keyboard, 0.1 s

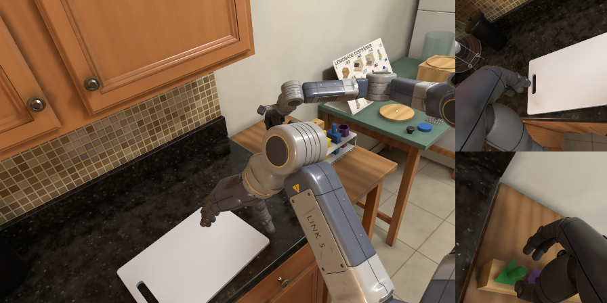R 87 664 993, 0 100 0, -37 0 93, 36, tips 15 21 124, 24 72 126, 6 72 125, -10 40 66, -21 39 59. L -42 458 396, 0 100 0, 91 0 -42, 96, tips 15 12 123, 21 -106 124, 4 -106 125, -13 -107 122, -28 -104 102. Base. Camera 795, -9 59 80, 99 15 0

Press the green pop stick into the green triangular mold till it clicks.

R> f10 w1 x9
